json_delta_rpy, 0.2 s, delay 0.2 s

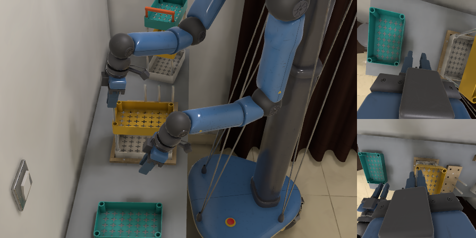R 567 118 279, 21 2 -98, 9 -100 0, 9. L 478 299 153, 46 -7 -89, -15 -99 0, 22. Base. Camera 532 1216 1264, -12 -71 -70, -99 14 3

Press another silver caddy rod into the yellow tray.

{"right": {"grip": 0.00}}
